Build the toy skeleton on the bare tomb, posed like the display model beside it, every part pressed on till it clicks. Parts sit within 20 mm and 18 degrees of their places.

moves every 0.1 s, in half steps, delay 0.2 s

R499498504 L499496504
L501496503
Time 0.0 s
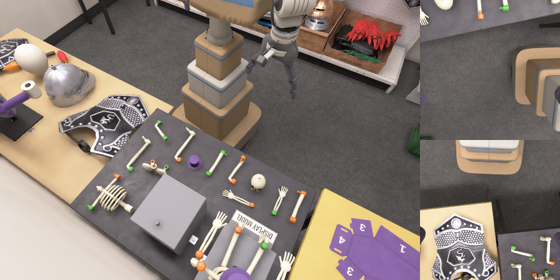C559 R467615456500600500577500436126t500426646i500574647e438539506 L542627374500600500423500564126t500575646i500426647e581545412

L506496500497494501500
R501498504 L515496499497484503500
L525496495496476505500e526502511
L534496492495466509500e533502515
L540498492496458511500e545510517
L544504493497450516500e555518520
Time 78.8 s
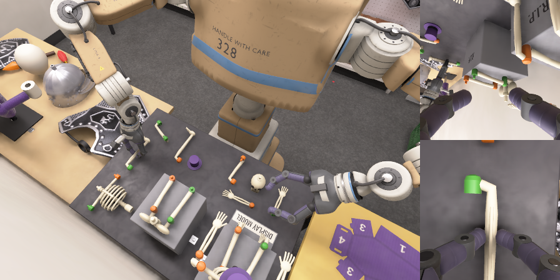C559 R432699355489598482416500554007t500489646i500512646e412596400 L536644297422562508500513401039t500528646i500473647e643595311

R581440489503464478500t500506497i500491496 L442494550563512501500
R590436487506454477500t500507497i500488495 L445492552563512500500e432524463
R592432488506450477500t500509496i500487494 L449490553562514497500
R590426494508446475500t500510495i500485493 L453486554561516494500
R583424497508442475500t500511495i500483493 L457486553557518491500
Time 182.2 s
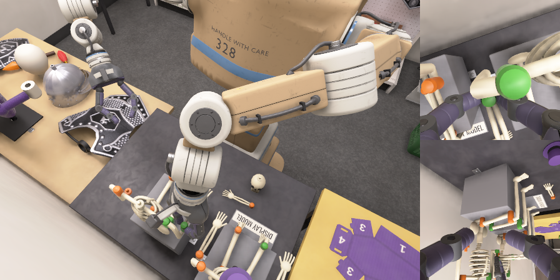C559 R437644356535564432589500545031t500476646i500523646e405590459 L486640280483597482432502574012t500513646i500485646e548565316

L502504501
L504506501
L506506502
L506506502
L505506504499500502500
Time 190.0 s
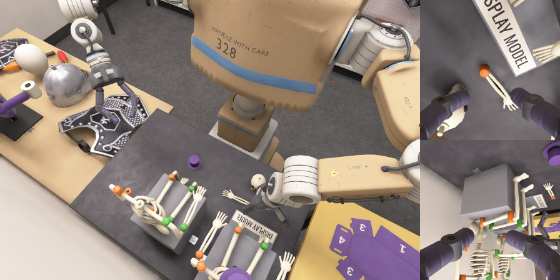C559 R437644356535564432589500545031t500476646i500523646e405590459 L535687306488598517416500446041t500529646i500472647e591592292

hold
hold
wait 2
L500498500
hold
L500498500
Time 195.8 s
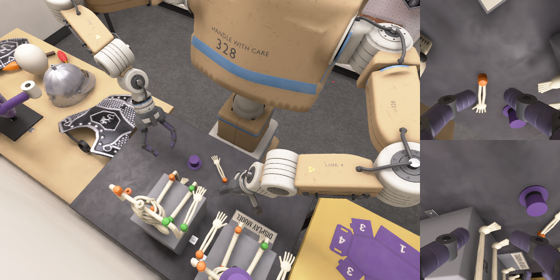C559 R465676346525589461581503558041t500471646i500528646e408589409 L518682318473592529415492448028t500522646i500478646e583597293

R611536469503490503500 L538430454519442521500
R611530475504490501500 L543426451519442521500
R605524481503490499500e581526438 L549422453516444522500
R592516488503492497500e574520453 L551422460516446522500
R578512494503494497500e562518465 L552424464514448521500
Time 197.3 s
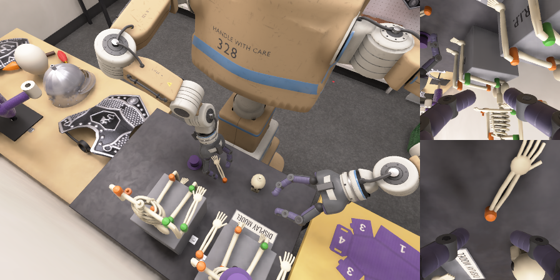C559 R509690335528591471572500569041t500471646i500528646e443601372 L541644294423564498502500400028t500522646i500478646e647593314

hold
R497498503
L499496504
hold
R501500503500502500500t500504500i500496500
R509520499500512500500
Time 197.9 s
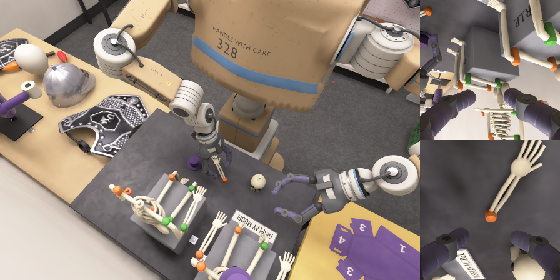C559 R509690335528591471572500569041t500471646i500528646e443601372 L541644294423564498502500400028t500522646i500478646e647593314

R515540494500522500500t500504500i500496500
R513544492498518499500t500504500i500496500
R511538491498508499500t500504500i500496500
R509528492t500504500i500496500
R506520496t500504500i500496500
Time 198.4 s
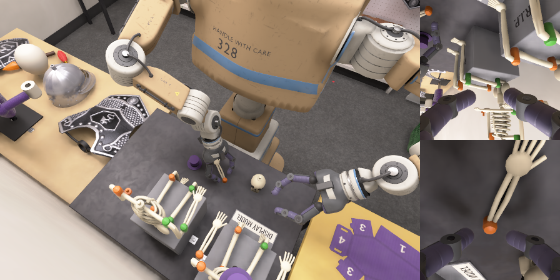C559 R512699333525591468580500560031t500476646i500523646e447608372 L541644294423564498502500400028t500522646i500478646e647593314

R503510499t500504500i500496500
Rt500504500i500496500
Rt500504500i500496500
Rt500504500i500496500
Rt500504500i500496500
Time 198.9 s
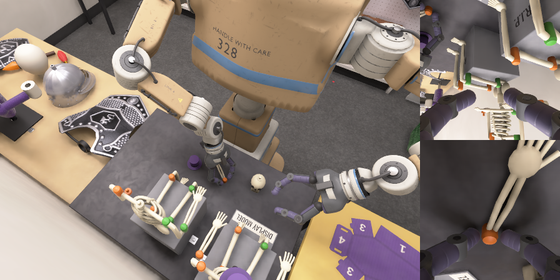C559 R513703332525591467580500560019t500482646i500518646e450612372 L541644295423564498502500400028t500522646i500478646e647593314

Rt500504500i500496500
R499494504t500501499i500498499
R499480504t500506497i500491496
R497462501500502500500t500510496i500484493
R493444502502504501500t500506498i500491497
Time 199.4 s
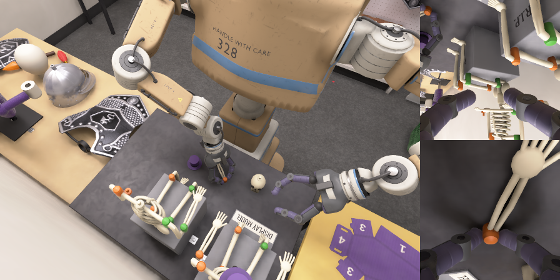C559 R513702332525591467580500560014t500485646i500515646e450612372 L541644294423564498502500400028t500522646i500478646e647593314

R488430505504506501500t500504499i500493498e490446492
R475416507506510502500
R460408506507516504500t500506498i500490496
R447406502506522508500t500507497i500488495
R436406496506524513500t500509496i500486494
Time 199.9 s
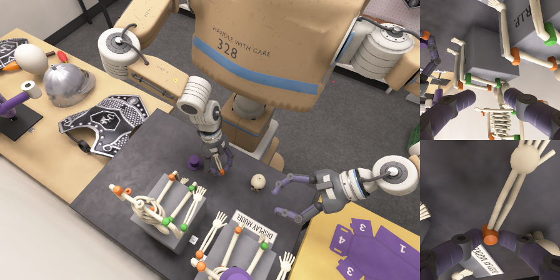C559 R508684333521592468584499555012t500486645i500514646e446600371 L541644294423564499502500400028t500522646i500478646e647593314

R428410487506528515500t500510496i500485494
R422416481506534515500t500511496i500483493e503418511
R420424474506538515500e510414514
R420426468505540512500e516420516
R419430457504540508500i500483493e516434516
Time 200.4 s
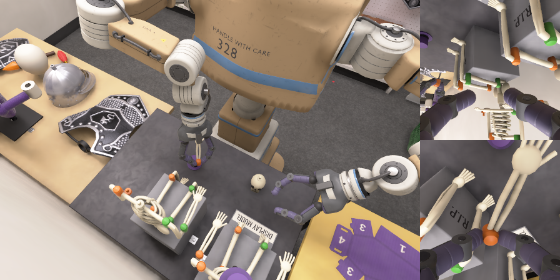C559 R489661329502595470595507531010t500487645i500514646e443579373 L541644294423564499502500400028t500522646i500478646e647593314

R419436451504542501500t500507497i500488496e521444513
R419440444503540497500t500504499i500493498e520462509
R422444441499534496500e517486499
R427452445496528494500t500504498i500491497e512498495
R431458448494524494500t500507497i500489496e515500494
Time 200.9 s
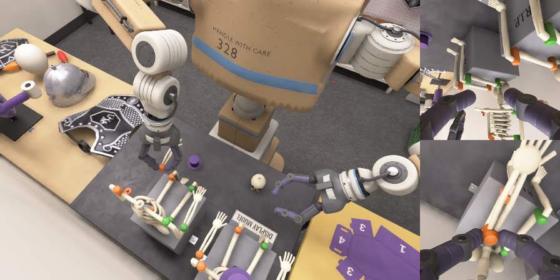C559 R467643315490596476599509494012t500486646i500514646e447562377 L541644294423564498502500400028t500522646i500478646e647593314

R439464455492518493500t500505498i500491497
R448470464491514495500i500493497
R464492480492508498500
R480510491496504501500
R492510499497502501500
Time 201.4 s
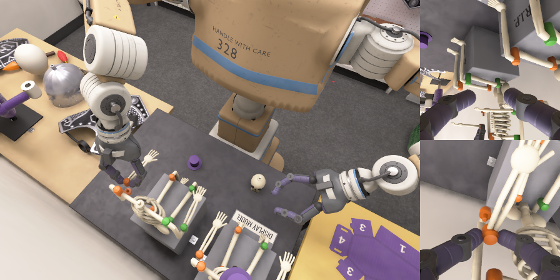C559 R451634302491596472597502475012t500486646i500514646e449562377 L541644294423564498502500400028t500522646i500478646e647593314

R499504502
hold
hold
hold
hold
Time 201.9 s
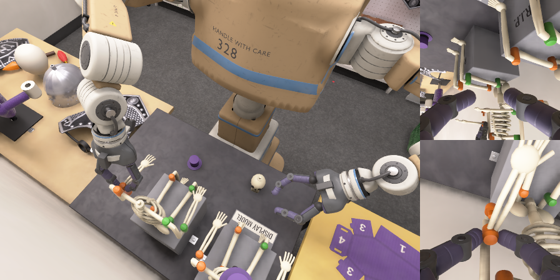C559 R449636301490595471597502474012t500486646i500514646e448564376 L541644294423564498502500400028t500522646i500478646e647593314

hold
R498498506
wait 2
R501498504
hold
R499500504503498497500
R497506503511496493500
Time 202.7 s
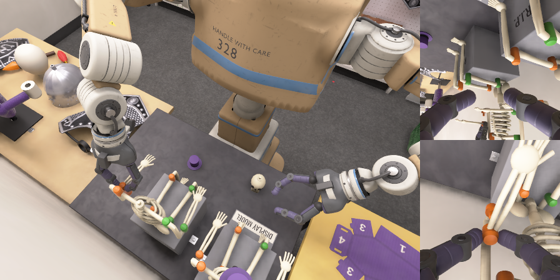C559 R449636301490595471597502474012t500486646i500514646e448564376 L541644294423564498502500400028t500522646i500478646e647593314

R495508503516496490500
R497506501514496490500
R501504503508496494500
R501506504
R498506506
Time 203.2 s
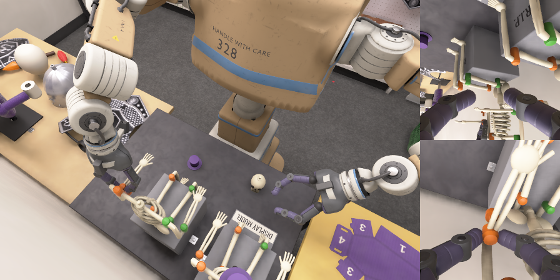C559 R448638301498598480597498477012t500486646i500514646e456568371 L541644294423564498502500400028t500522646i500478646e647593314

hold
R500500506
hold
hold
hold
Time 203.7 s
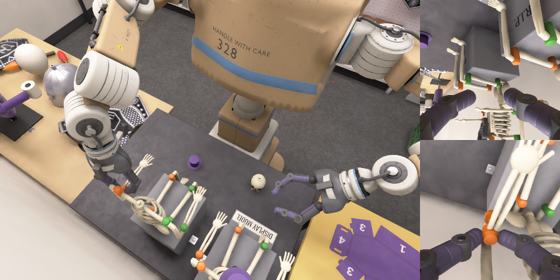C559 R448640301498598481598498478012t500486646i500514646e458570370 L541644295423564498502500400028t500522646i500478646e647593314

R499498508
R499498510
hold
hold
hold
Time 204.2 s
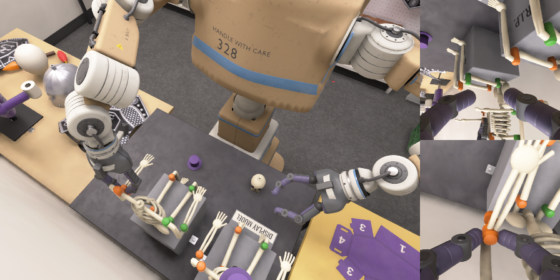C559 R448640301498598481598498478012t500486646i500514646e457569371 L541644294423564498502500400028t500522646i500478646e647593314

R503500505
R503504505
R502506507
R500506506
R498504506
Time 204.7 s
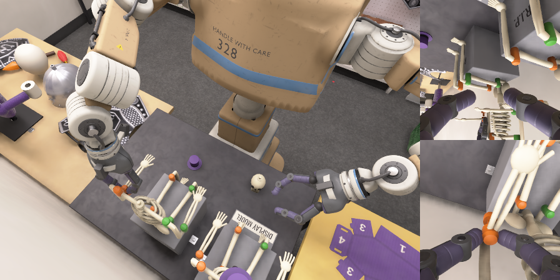C559 R449641301498598481598498478012t500486646i500514646e457570370 L541644294423564498502500400028t500522646i500478646e647593314

R500506506
R499508508493500502500
R499506510487500506500
R499500508490500505500
hold
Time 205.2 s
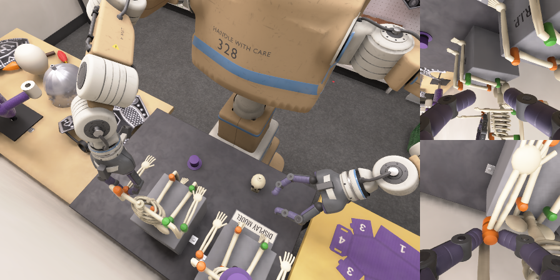C559 R449643301497598478598498478012t500486646i500514646e454570371 L541644294423564499502500400028t500522646i500478646e647593314

hold
hold
hold
hold
Rt500502499i500496499
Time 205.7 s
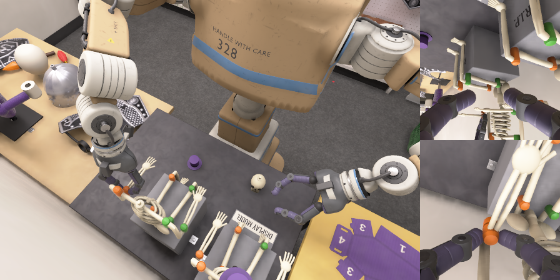C559 R449643301495597476598499478012t500486645i500515646e449569373 L541644294423564498502500400028t500522646i500478646e647593314

Rt500499500i500499500
Rt500498500i500502500
Rt500496500i500504500
Rt500493500i500507500
Rt500493500i500507500
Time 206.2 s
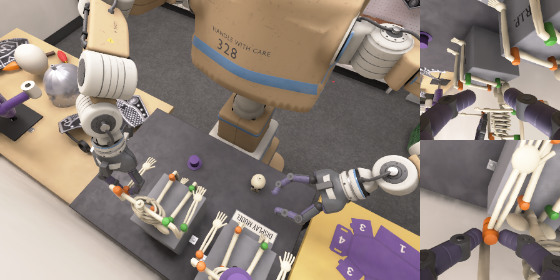C559 R449643301495597476598499478015t500484646i500516646e449569373 L541644294423564498502500400028t500522646i500478646e647593314

Ri500504500
hold
R501488509
R502472513
R507462523
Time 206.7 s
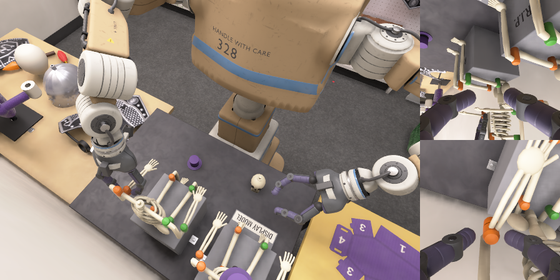C559 R449643302495597476598499478029t500477646i500522646e449569373 L541644294423564499502500400028t500522646i500478646e647593314

R515462538497498501500
R515464537491496503500e464466534
R508470521482494505500e458472539
R499488497478494503500
R483514474482496503500
